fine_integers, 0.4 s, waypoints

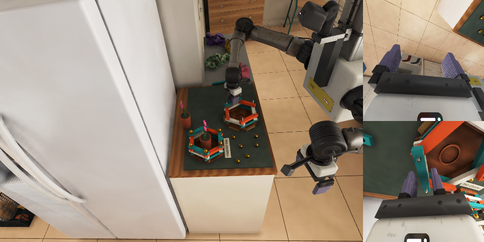R 470 -186 107, 0 0 -100, -32 95 0, 33. L 429 475 347, 0 0 -100, 0 -100 0, 94. Base. Camera 778 807 1036, 1 -70 -71, -98 15 -15
47047,-18643,10745,-5012,30986,-3,3299,42883,47519,34736,31414,-1,2,9400,0,0,0

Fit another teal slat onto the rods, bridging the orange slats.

45999,-23582,13284,-9298,29975,23,3299,42887,47512,34733,31415,-1,2,9400,0,-30,-1
